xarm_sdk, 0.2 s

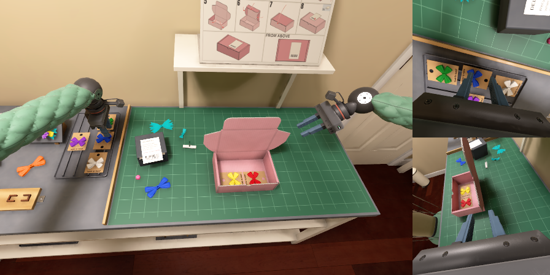R 723 -212 206, -4 71 -70, 100 2 -4, 33. L 803 556 97, 0 0 -100, -100 -5 0, 36. Base. Camera 249 224 796, 59 -9 -80, -5 -100 7
right.set_servo_cartesian([722.7, -211.9, 205.9, -176.8, -45.3, 89.0])
right.set_gripper_position(251)
left.set_servo_cartesian([802.6, 556.4, 96.6, 179.8, -0.3, -87.4])
left.set_gripper_position(277)
base.move(0.0, 0.0, 0.0)

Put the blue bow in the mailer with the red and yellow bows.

right.set_servo_cartesian([722.8, -211.6, 205.9, -176.8, -45.4, 88.9])
left.set_servo_cartesian([817.0, 591.0, 80.5, 180.1, 0.3, -88.9])
